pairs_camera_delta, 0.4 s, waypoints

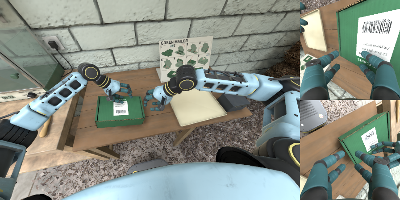R 1 19 500, -55 43 72, -79 -54 -28, 22, tips 19 -19 131, 19 19 131, -19 19 131, -19 -19 131. L -137 -19 569, 49 43 76, -85 44 30, 50, tips 18 33 131, 19 -33 131, -19 -33 131, -19 32 131. Base. Head -12 54. Camera 592, 0 -58 -81

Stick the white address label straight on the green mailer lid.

R: position x=-13 y=-5 z=+3 rotation rx=+4.0 ry=-14.6 rz=-10.7 grip=-1 index index_x=+0 index_y=+0 index_z=+0 middle middle_x=+0 middle_y=+0 middle_z=+0 ring ring_x=+0 ring_y=+0 ring_z=+0 | L: position x=+0 y=+13 z=+17 rotation rx=+0.0 ry=+0.0 rz=-0.1 grip=-4 thumb thumb_x=-1 thumb_y=-5 thumb_z=-1 index index_x=+0 index_y=+0 index_z=+0 middle middle_x=+0 middle_y=+0 middle_z=+0 ring ring_x=+0 ring_y=+4 ring_z=+0 | base forward=+0 left=+0 turn_left=+0.0
